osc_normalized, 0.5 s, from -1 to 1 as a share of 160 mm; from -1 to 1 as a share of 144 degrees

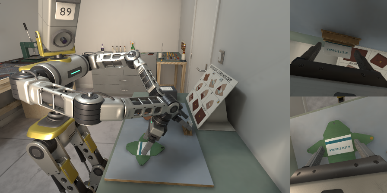R 481 -149 37, -43 -5 -90, -10 99 0, 92. L 662 35 55, 75 8 -66, -10 99 0, 100. Base. Camera 581 -729 494, -16 91 -38, 98 17 0

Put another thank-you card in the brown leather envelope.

[-0.051, 0.064, 0.190, 0.016, -0.151, 0.000, -0.46, 0.020, 0.001, -0.006, 0.002, -0.005, 0.000, -0.47, 0.000, 0.000, 0.000]
